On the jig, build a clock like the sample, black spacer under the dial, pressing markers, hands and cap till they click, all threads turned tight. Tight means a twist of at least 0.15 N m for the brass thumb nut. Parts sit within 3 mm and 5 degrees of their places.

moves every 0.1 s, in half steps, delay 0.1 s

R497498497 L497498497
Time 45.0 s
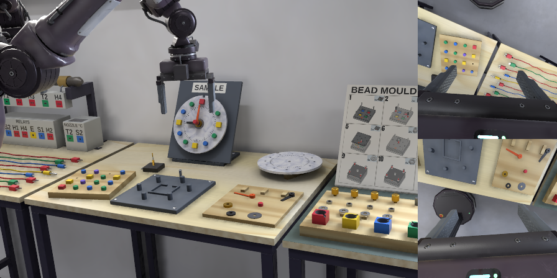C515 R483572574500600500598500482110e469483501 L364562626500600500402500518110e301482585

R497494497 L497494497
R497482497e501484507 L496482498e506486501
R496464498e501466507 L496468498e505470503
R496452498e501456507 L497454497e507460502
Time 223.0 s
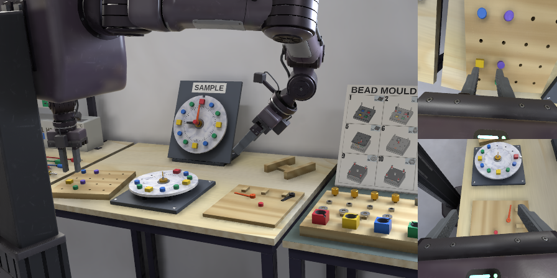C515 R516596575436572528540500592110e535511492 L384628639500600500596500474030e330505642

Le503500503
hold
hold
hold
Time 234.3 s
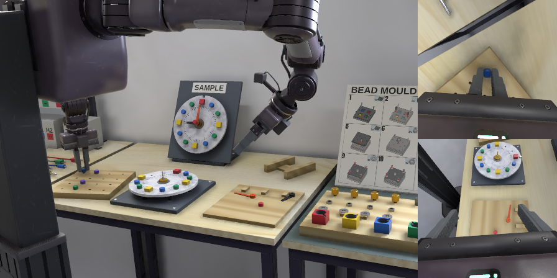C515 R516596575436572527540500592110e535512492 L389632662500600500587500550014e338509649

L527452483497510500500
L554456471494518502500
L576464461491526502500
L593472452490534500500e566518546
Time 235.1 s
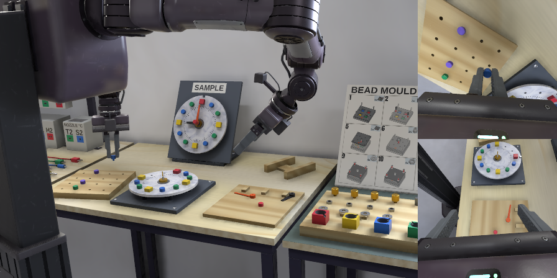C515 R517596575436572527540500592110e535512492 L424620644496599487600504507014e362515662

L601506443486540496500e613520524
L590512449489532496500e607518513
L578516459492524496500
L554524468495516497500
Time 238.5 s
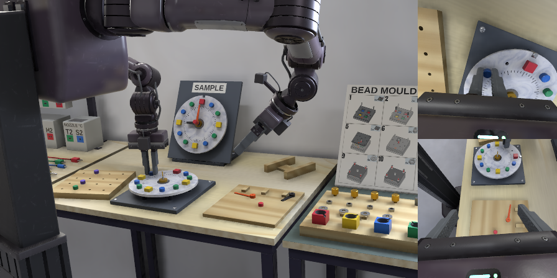C515 R517596575436572527540500592110e535512492 L449630631500600500597500478026e392524663

hold
hold
hold
hold
hold
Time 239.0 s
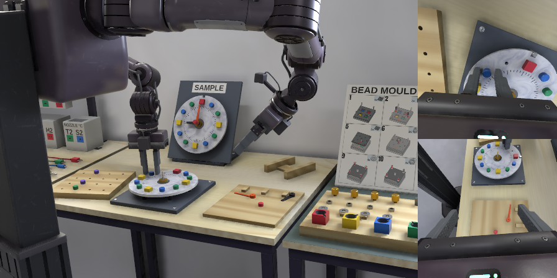C515 R517596575436572528540500592110e535512492 L448630631500600500597500477026e392524663

hold
L496498501
hold
L497500500
L497500500
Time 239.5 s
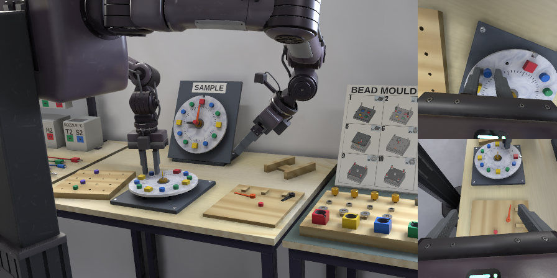C515 R517596575436572528540500592110e535512492 L448630631500600500597500477026e392524663

hold
L497496500
L497484500
L494474499500500500503
L473472496500494500500
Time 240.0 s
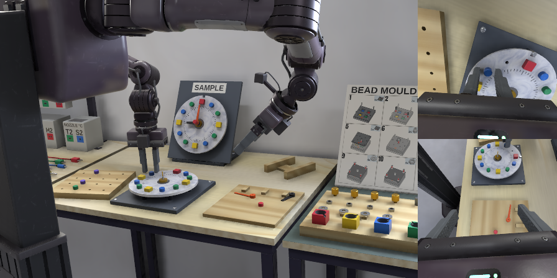C515 R517596575436572528540500592110e535512492 L448627631500600500597500477026e390523664

L448476493500486500500e460482505
L421484492500476500500
L404490490500466500500
L390496489500456500500
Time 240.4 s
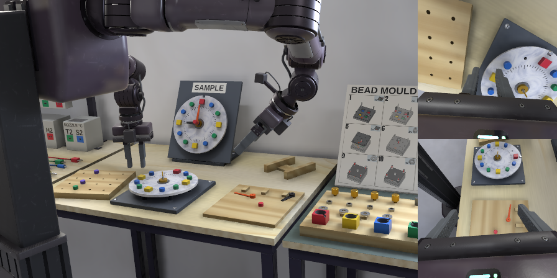C515 R517596575436572528540500592110e535512492 L435623630500600500600500491029e381520665

L385500488500450500500
L382504488500448500500
L385508488500450500500
L395512488500458500500
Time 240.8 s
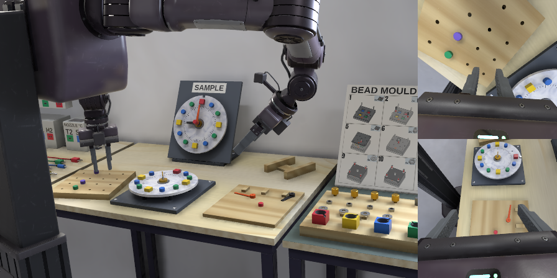C515 R516596575436572528540500592110e535512492 L407624627500600500594500534029e349514656

L411516490500468500500
L435520494500480500500
L458522496500490500500
L479514496501496502500
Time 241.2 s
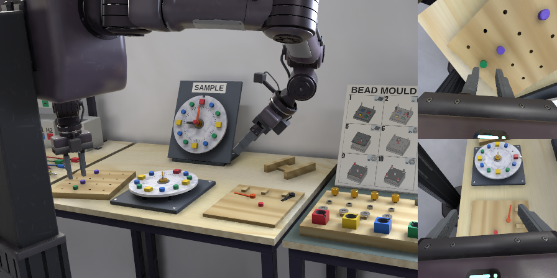C515 R516596575436572528540500592110e535512492 L392628626500600500587500549029e337509648

hold
L500500500500500500500
hold
hold
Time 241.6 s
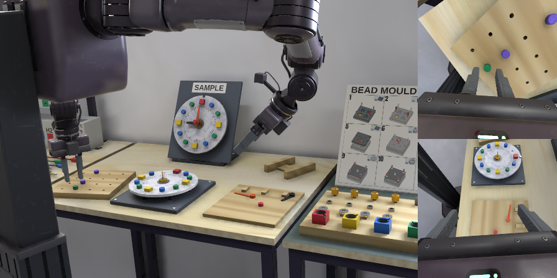C515 R517596575436572527540500592110e535512492 L391629626500600500587500550029e337509648

hold
hold
L500500497
hold
hold
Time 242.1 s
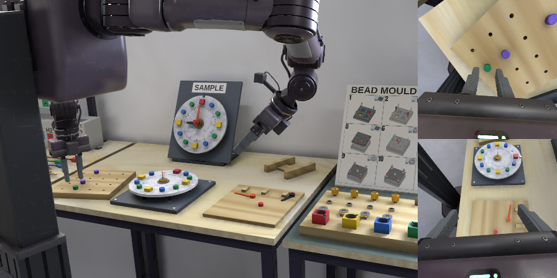C515 R516596575436572528540500592110e535512492 L391629626500600500587500550029e337509648

hold
L499514498
L499528498
L497528497
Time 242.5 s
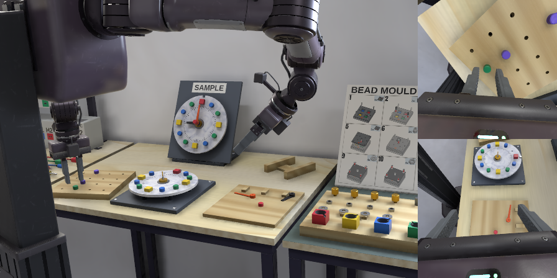C515 R516596575436572528540500592110e535512492 L391632626500600500587500550029e339511650

L499520498
L499510498
hold
hold
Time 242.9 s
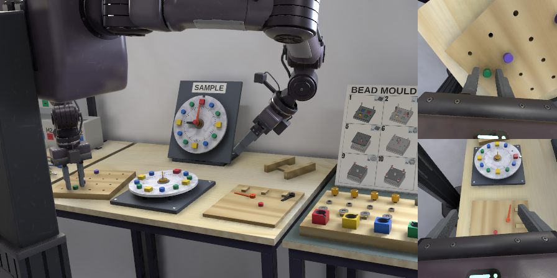C515 R516596575436572528540500592110e535512492 L391635626500600500587500550029e341513651

L499500498500500500471
hold
hold
hold
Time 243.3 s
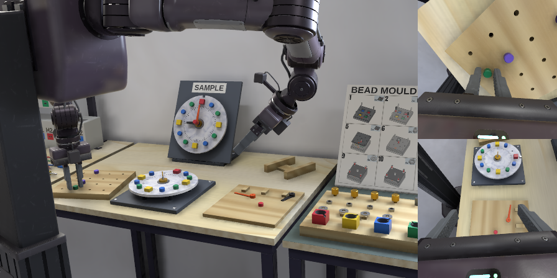C515 R517596575436572528540500592110e535512492 L391635626500600500587500550015e341513651

hold
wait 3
L499486498
L502470499
L516458500498504501500
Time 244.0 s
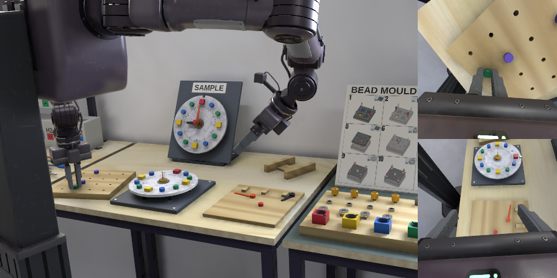C515 R517596575436572527540500592110e535512492 L391633626500600500587500550014e339511650

L533454502497508500500
L558456507494518499500
L584464511491526502500e571522548
L604472513490534503500e603528560
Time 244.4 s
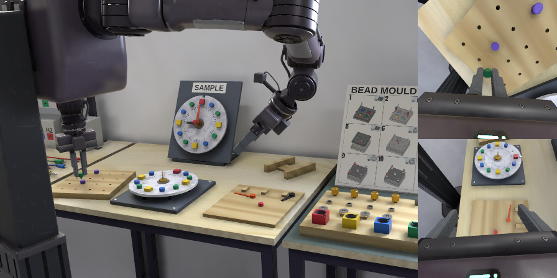C515 R516596575436572528540500592110e535512492 L401624627500600497591501541014e346513654

L612480514488540502500e612522555
L615488512486542499500e619518542
L615494512487544497500
L614498510488542495500
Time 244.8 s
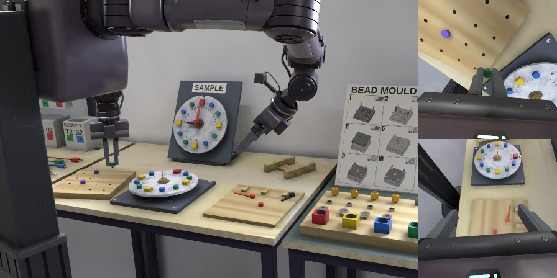C515 R517596576436572527540500592110e535512492 L427620630497599488599505511014e371517664

L611504510488538495500
L603512512489532496500
L587520512492526496500
L560524507495516497500
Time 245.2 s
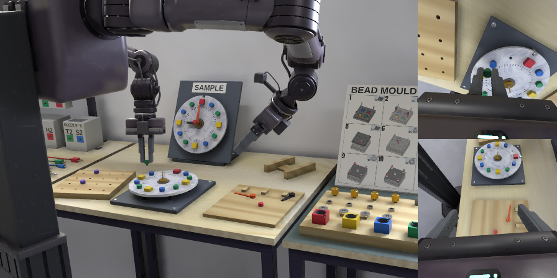C515 R517596575436572528540500592110e535512492 L451622633494598480598502483014e393520664

L535526505497508497500
L513516503
L500506500
hold
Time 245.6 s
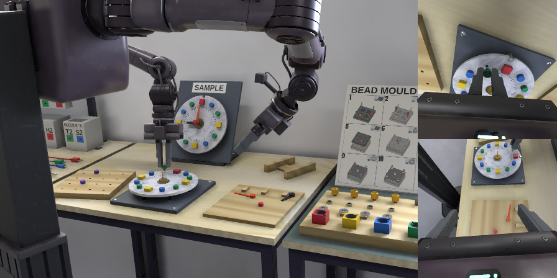C515 R517596575436572528540500592110e535512491 L458626634495597478597500477014e398523663

hold
hold
hold
L497498500
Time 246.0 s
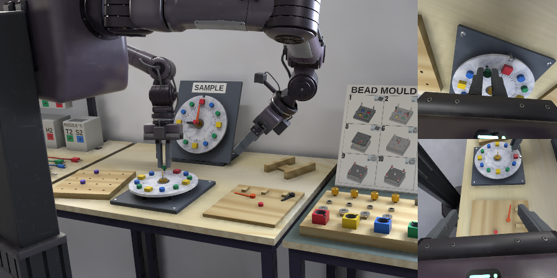C515 R517596575436572528540500592110e535512491 L458627634495597478597500477014e398523663

L496498501
hold
hold
hold
L497504500
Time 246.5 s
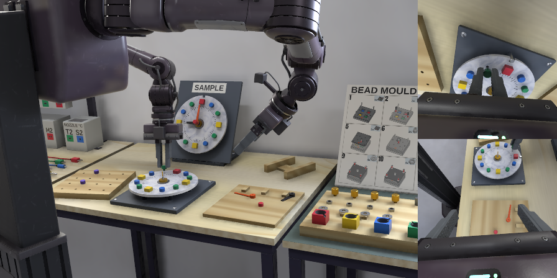C515 R517596575436572528540500592110e535512491 L458627634495597478597500477014e398523663

L497510500
L497510500
L497508500e512498498
L497504503
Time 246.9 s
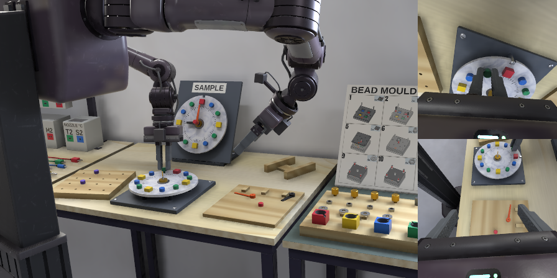C515 R517596575436572528540500592110e535512491 L458629634495597478597500477014e399523663

L499504506503500500500
L497504503513500497500
L497502500523500494500
L498500501528500493500
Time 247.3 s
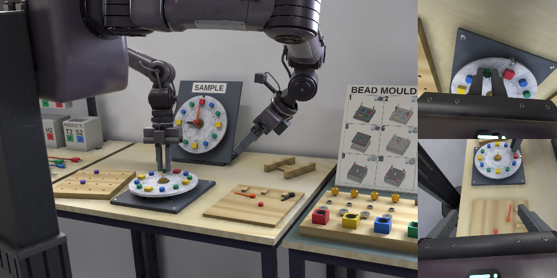C515 R517596575436572528540500592110e535512492 L458630634497599487597500477014e399523663

L497500500528500493500
L497500500517500496500
hold
hold
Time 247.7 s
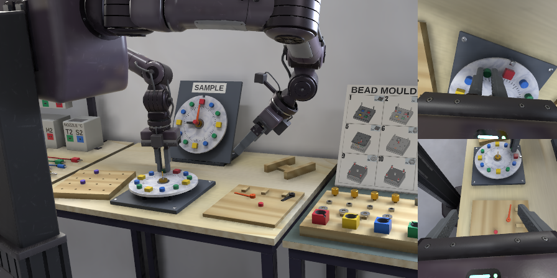C515 R517596575436572528540500592110e535512492 L458630634500600500597500477014e400523663

L497510500
L497518500502500499500
L497518500
hold
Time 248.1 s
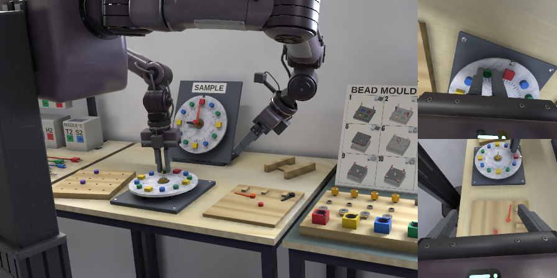C515 R516596575436572528540500592110e535512492 L458630634500600501597500477014e400523662

L497510500
L497500500498500501512
L497498500
hold
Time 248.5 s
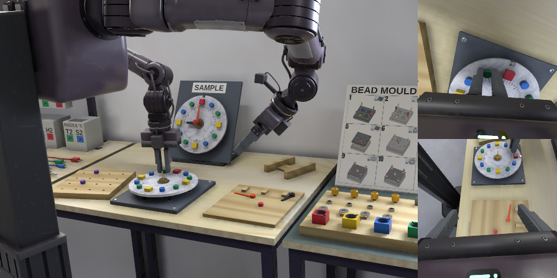C515 R517596575436572527540500592110e535512492 L458630634499600500597501477014e400523662

hold
hold
hold
hold
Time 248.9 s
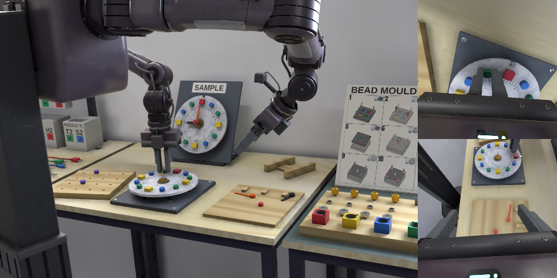C515 R517596575436572528540500592110e535512491 L458630634500600500597500477020e400523662

hold
hold
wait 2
L497484500
L500472497500500500474
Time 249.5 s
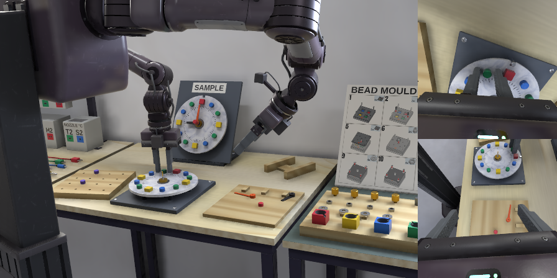C515 R517596575436572528540500592110e535512492 L457629634499600500597501477026e400523663

L512472477500506500500
L526478453500514500500
L541482433502526499500
L551488420500536500500
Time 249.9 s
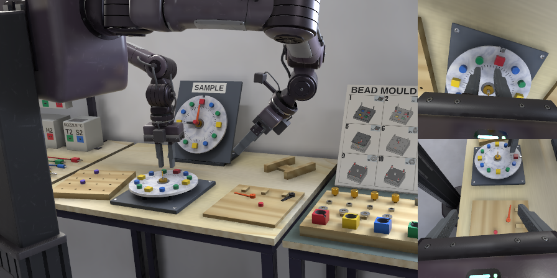C515 R516596575436572528540500592110e535512492 L463624625500600500594500466009e408522661

L551494417500536500500e581506467
L544500425500532500500e576504464
L534504441499524498500e559504467
L523510458499512498500e538510474
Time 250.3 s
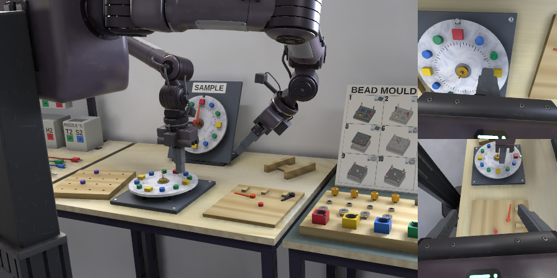C515 R517596575436572528540500592110e535512491 L474624608500600500583500445000e424523653

L509516480500506500500
L501520494500502500500
L498520501
L496518501
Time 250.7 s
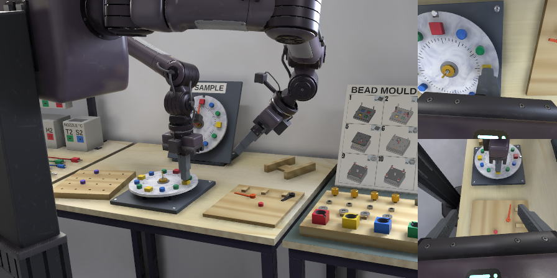C515 R517596575436572528540500592110e535512492 L475628606500600500582500443000e427526650

L497518500
L497524500
L497526500
hold
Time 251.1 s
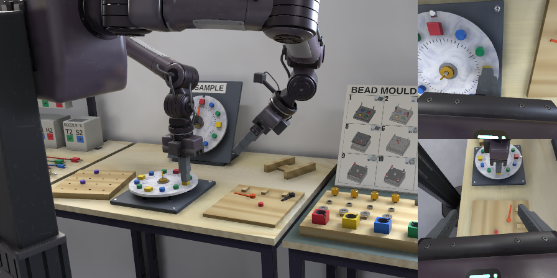C515 R516596575436572528540500592110e535512492 L475628606500600501582500443000e427526650

L496514501
L496504501
L496502501
hold
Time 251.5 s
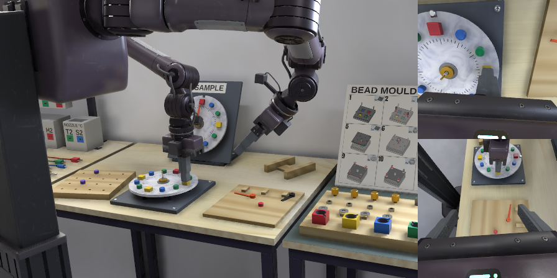C515 R517596575436572528540500592110e535512492 L475628606499600500582501443000e426526650

hold
hold
R516518510498498491460 L497484500
R536542519495498481460 L494468502499498498540
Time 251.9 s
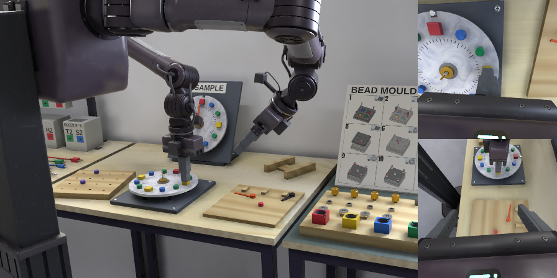C515 R518598576438573527539500592110e536512493 L475627606500600500582500443000e426526651

R553560527489496468460 L480462519497496497540
R562572529485494453460 L461464537496490498540
R571578533480492441460 L445466556489480496540
R576582533476490437460 L429470568485470494540
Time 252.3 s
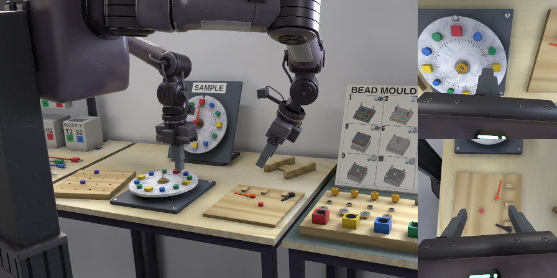C515 R533614582464592515535498594070e537513508 L468619613502600496587496450005e413521659

R571574533479492442460 L420472579479460494540
R561564527485494453465e484516591 L415474582475452495540e339470528
R545552517490494469500 L412476585471448496540
R530538509493496482500 L413476584469448497540
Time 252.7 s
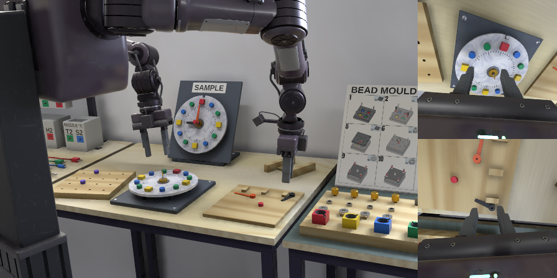C515 R546628588496600501529500596028e535517527 L450613632511597479598486485062e378515665

R514522501 L412480582467448501540
R504506499500500497500 L413480584467450504533
L413482587468452505500
L416484584469456507500
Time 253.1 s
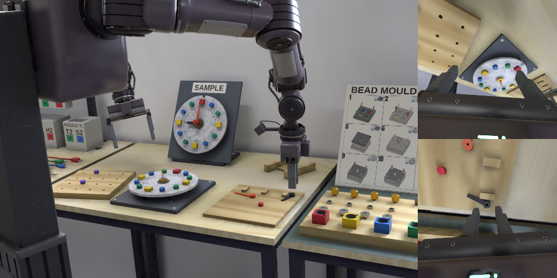C515 R548631589500600500528500596028e534518529 L431609651521590462596489526110e353511659

L423486576474466506500
L434488567479474506500
L449494552487484506500
L465500533494494502500
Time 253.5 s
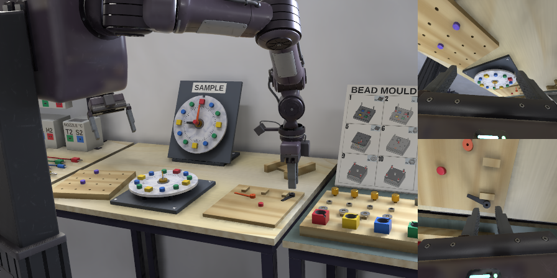C515 R548631589500600500528500596028e534518529 L416607667526584452588499547110e349510657

L481502515498498501500
hold
hold
L499498496
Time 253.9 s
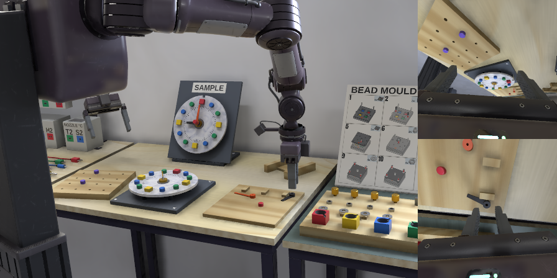C515 R548631589500600500528500596028e534518529 L414607669526584452588500548110e349510657

R499498498
hold
L502498496
hold
hold
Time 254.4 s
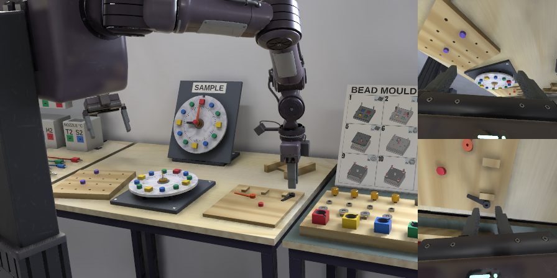C515 R548631589500600500528500596028e534518530 L414607669526584452588500548110e349510657

L501498494
hold
hold
R501516494
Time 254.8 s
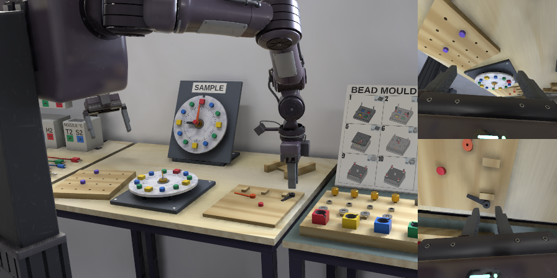C515 R548631589500600500528500596028e534518529 L414607669526584452588500548110e349510657

R501532494502502499500
R499532496
R500520497
hold
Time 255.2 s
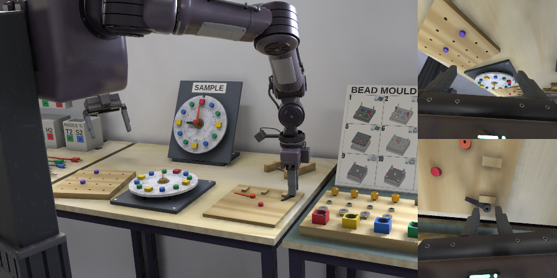C515 R548637589500600500529500596028e533522531 L414607669526584452588500548110e349510657

R500500497500500500500
R500500497500500500472
hold
hold
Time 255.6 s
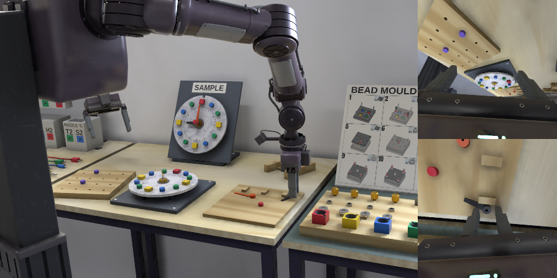C515 R548638589500600500529500596028e532522531 L414607669526584452588500548110e349510657

hold
hold
hold
hold
